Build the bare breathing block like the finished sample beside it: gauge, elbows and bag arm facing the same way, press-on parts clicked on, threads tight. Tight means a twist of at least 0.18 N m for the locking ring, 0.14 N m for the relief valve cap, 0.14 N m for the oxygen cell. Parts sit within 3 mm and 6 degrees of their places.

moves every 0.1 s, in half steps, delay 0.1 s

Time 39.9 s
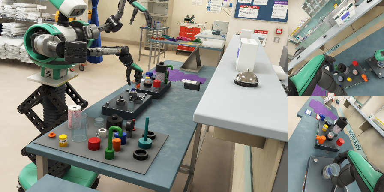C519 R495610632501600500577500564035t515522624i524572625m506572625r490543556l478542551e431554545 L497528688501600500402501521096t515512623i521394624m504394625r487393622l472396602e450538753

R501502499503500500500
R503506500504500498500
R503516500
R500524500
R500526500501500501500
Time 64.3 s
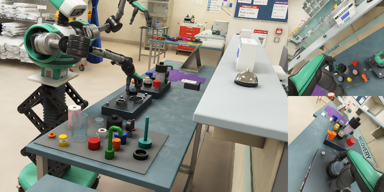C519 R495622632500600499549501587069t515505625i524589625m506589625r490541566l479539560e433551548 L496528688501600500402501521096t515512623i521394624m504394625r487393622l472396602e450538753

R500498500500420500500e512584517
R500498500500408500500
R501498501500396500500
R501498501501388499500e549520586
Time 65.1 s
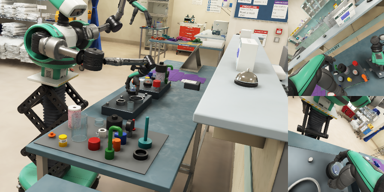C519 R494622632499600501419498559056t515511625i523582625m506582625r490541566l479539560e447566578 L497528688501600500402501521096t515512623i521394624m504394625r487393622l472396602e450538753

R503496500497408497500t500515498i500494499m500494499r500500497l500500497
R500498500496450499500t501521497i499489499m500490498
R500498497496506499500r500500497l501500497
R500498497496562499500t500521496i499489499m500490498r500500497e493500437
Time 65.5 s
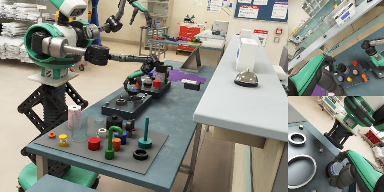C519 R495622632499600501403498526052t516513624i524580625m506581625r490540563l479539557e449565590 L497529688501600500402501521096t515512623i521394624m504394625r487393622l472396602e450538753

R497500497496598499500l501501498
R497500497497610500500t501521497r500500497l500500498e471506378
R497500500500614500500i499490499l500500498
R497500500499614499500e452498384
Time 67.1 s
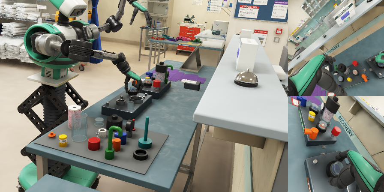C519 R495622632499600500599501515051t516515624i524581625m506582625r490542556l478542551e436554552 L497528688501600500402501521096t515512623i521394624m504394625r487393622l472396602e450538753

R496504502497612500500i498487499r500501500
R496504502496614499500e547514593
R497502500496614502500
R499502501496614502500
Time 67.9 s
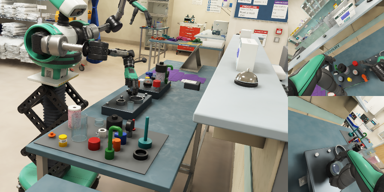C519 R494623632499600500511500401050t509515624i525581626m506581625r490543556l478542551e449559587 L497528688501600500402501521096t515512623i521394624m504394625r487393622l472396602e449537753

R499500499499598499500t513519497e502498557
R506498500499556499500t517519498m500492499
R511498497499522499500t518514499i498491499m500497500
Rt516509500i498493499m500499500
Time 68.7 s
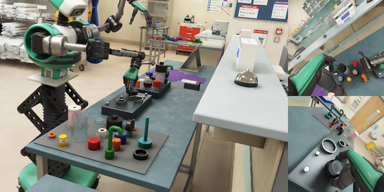C519 R493623633498600500467499406051t510514624i523581625m505578625r490543556l478542551e450559595 L496528688501600500402501521096t515512623i521394624m504394625r487393622l472396602e450538753

Rt513520497i499488499m500494499
Rt513521497m500493499
Rt513523496i498486498m500492498r500501499
Rt508513499i499492499m500495499
Rt501502500i500499500m500499500r500499500
R507498495497500497500t500499500i500501500m500501500r500499501
R507498495497498497500t500498500i500502500m500502500
R506498497500498497500t502498500i500503500m500503500
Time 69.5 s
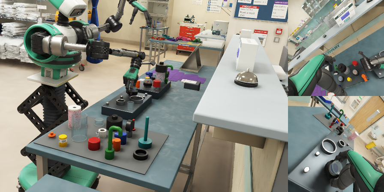C519 R493623632498600500467499406052t509512624i523581625m505578625r490542557l478542551e450559595 L496528688501600500402501521096t515512623i521394624m504394625r487393622l472396602e450538753

Rt502498500i500503500m500503500
R503498500500498500500t503493500i500507500m500508500r500500502l500499502
Rt504492500m501508500l501498504
R500488500499496499500t504494500i500504500r500498506l501498505
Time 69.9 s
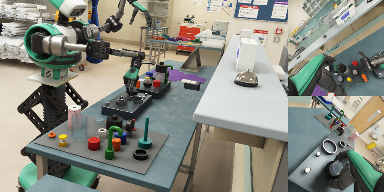C519 R494623632498600500468499405063t512508624i523587625m505584625r490542558l478541553e450559595 L497528688501600500402501521096t515512623i521394624m504394625r487393622l472396602e450538753

R500468500t502498500m501503500l501499504e500470497
R500448492500490500500r500500504l500500503e499454486
R500432473500478500500r500500502l500500502e496440463
R501430449500468500500r500500502l500500502e488424440
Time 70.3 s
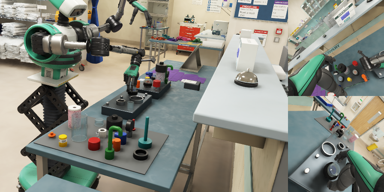C519 R494615631499600499474499404070t514504624i523589625m506588625r490541564l478540558e450550591 L497528688501600500402501521096t515512623i521394624m504394625r487393622l472396602e450538753

R501444422500464500500t501501500e477410424
R500464402501462501500t501507500i500495500m500495500r500500502e468426411
R500482394500462503500t501512500i500490500m500490500e462452400
R501492392499460501500t500514500i500488500m500488500e459474400
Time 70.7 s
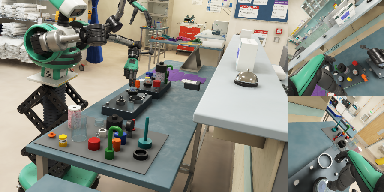C519 R494605615499600500500500400064t515507624i523587625m506586625r490540566l478540559e444536573 L496528688501600500402501521096t515512623i521394624m504394625r487393622l472396602e450538753

R501500392500460500500t500512500i500488500m500488500e451480400
R500500394500462500500t500502500i500499500m500499500e445484406
R500500394500462500500t500507500i500497500m500497500r500500498l501500499e438492408
R501500392500462500500t500500501i500496500m500497500r499500500l501499500e431500409
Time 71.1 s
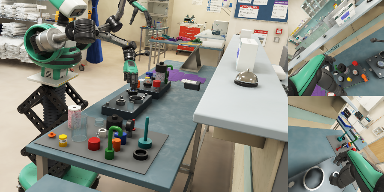C519 R495605592499600500528500404042t515518624i523576625m506576625r490540566l478540559e432532553 L497528688501600500402501521096t515512623i521394624m504394625r487393622l472396602e450538753

R500502391500462500500t500503500i500495500e426506415
R500500394500460500500t500503500i500498500m500498500e421506424
R500500397500460500500t501512498i500495499m500495499r500500498l500500498
R502500395500460500500t500501500i500499500m500499500r501500500l500500501
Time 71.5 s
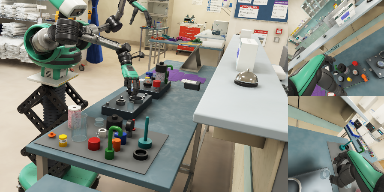C519 R495605570499600500554500416035t515522624i523572625m506572625r490540566l479539559e416534536 L497529688501600500402501521096t515512623i521394624m504394625r487393622l472396602e450538753

R502502395500460500500l500500501
R500502394500462500500r500500501
R500502394500462500500
R503504394501460499500
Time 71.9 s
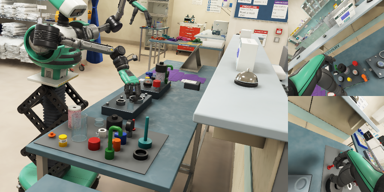C519 R495605548498600500575501434033t515523624i523571625m506571625r490540566l479539560e399541526 L496528688501600500402501521096t515512623i521394624m504394625r487393622l472396602e450538753

R503512397501460499500
R502520407501464499500
R501532428499470499500
R500538453499476499500
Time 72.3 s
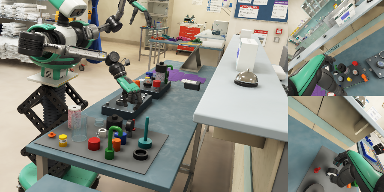C519 R495609527499600501590502456033t515523624i523571625m506571625r490540566l479539560e390547522 L496528688501600500402501521096t515512623i521394624m504394625r487393622l472396602e450538753

R499536477500484500500
R500524492500492500500
R500512500
hold
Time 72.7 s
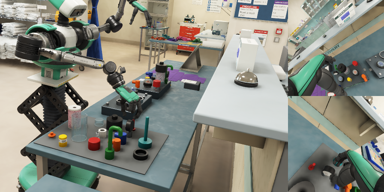C519 R495615523498600500594502466033t515523624i523571625m506571625r490540566l479539560e390549522 L497528688501600500402501521096t515512623i521394624m504394625r487393622l472396602e450538753

hold
hold
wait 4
R503514500500500497500
R504528498
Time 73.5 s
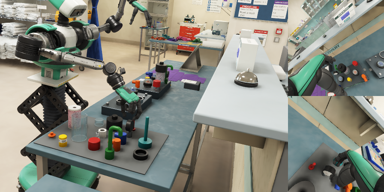C519 R495616523499600500594501466033t515523624i523571625m506571625r490540566l479539560e390550522 L497528688501600500402501521096t515512623i521394624m504394625r487393622l472396602e450538753

R501538499
R500540500t500503500i500497500m500498500
R500532500t500505500i500495500m500496500
R500522500t500505500i500495500m500496500
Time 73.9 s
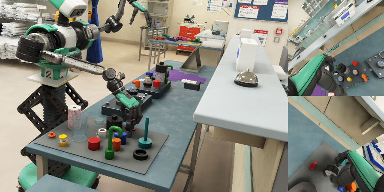C519 R496624523500600500594500466031t515524624i523570625m506570625r490540566l479539560e391551522 L497528688501600500402501521096t515512623i521394624m504394625r487393622l472396602e450538753

R500510500t500504500i500495500m500496500
Rt500504500i500495500m500496500
Rt500504500i500495500m500496500
Rt500504500i500497500m500496500
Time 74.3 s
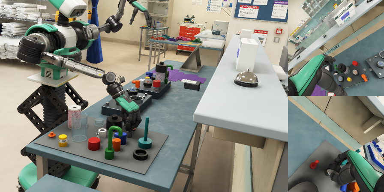C519 R496626522500600500594500466020t515529624i524563626m506564625r490540566l479539560e392552522 L497528688501600500402501521096t515512623i521394624m504394625r487393622l472396602e450538753

Rt500499500i500500499m500495500
Rt500505499i500496499m500498500
R499496501t501514496i499492498m500495498r500500498l500500498
R499478501t502523492i498488497m500493496r500500497l501500497
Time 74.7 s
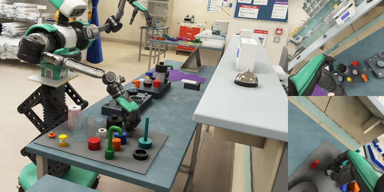C519 R496625522500600500594500466019t515528625i524562625m506563626r490540566l479539560e392552522 L497528688501600500402501521096t515512623i521394624m504394625r487393622l472396602e450538753

R500454503t502524491i498488496m499491495
R503428517i498487496m499489495r500500497l501501497
R504412537t503522492r500500497
R510418563l500500498
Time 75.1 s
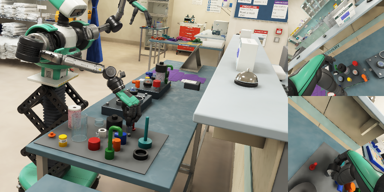C519 R496615525500600500594500466016t514531624i524562626m506563625r490540562l479539556e390549522 L497528688501600500402501521096t515512623i521394624m504394625r487393622l472396602e450538753

R515434584r500500497l500500498
R517452600
R518464607r500501497l500501498
R518474610e552470521
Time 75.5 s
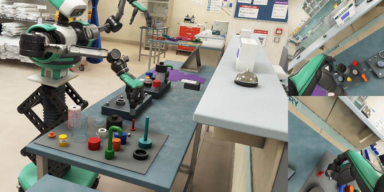C519 R500601545500600500594500466016t515531624i524562626m506563625r490540559l479540554e396545524 L497528688501600500402501521096t515512623i521394624m504394625r487393622l472396602e450538753

R518480610
R518486610r500501498l500501498
R517492611
R517494611e567474543
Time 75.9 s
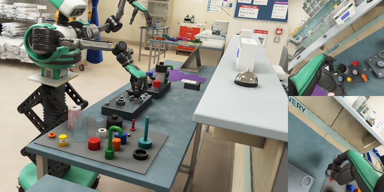C519 R503599565500600500594500466016t515531624i524562626m506563625r490541557l478541552e409540530 L496528688501600500402501521096t515512623i521394624m504394625r487393622l472396602e450538753

R517498611i498487495r499501499l500501499
R520498611
R519500613
R518502610e565484565
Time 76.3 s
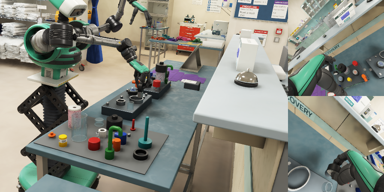C519 R507598589500600500594500466016t515531624i524561626m506563625r490542556l478542551e423536541 L497528688501600500402501521096t515512623i521394624m504394625r487393622l472396602e450538753

R517504611
R518504610
R517508611
R518512607e551504583
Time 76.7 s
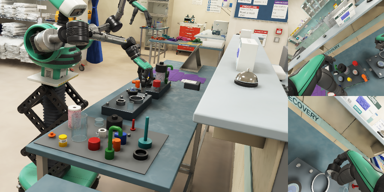C519 R512599612500600500594500466016t515531624i524561626m506563625r490542556l478542551e436535557 L497528688501600500402501521096t515512623i521394624m504394625r487393622l472396602e450538753

R515518601t504523493r500501500e546508583
R513524586e535514571
R510528566e525514558
R506528538e515518533
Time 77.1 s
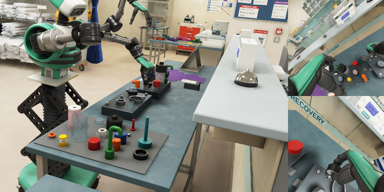C519 R515605633500600500594500466016t515530625i524561625m506562625r490543556l478542551e444538572 L497529688501600500402501521096t515512623i521394624m504394625r487393622l472396602e450538753

R502522515e508510515
R499514501e503508503
R499506499e500504497
Re499496499
